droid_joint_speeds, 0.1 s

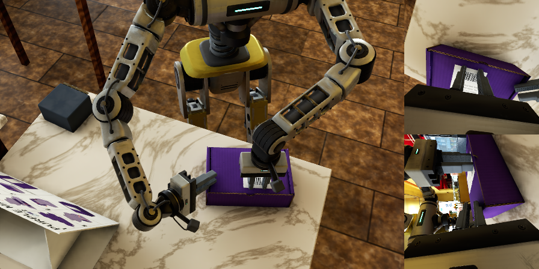R joints 50 39 -63 53 -40 100 -33, 424 -176 92, -42 89 -19, 27 -8 -96, 11. L joints 86 -2 -102 66 -88 78 55, 468 -59 85, 0 0 -100, -22 -97 0, 25. Torso joints 424. Base. Camera 933 -348 987, -58 16 -80, 25 97 2

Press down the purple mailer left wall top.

[0.02, 0.17, 0.05, 0.35, 0.07, -0.09, 0.21, 0.88, 0.13, 0.04, 0.07, 0.11, 0.07, 0.11, 0.05, 0.77, 0.001, 0.000, 0.000, 0.00]
